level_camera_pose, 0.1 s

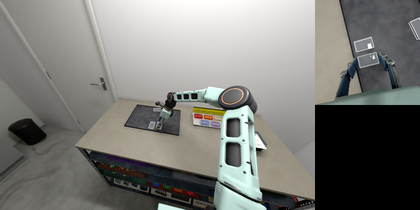R 13 624 587, -33 94 8, 22 -1 98, 71. Base. Camera 665, 0 60 80, 100 0 0
R503656397467594508522499598071 B500500500

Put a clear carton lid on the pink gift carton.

R505651397467594509524499597069
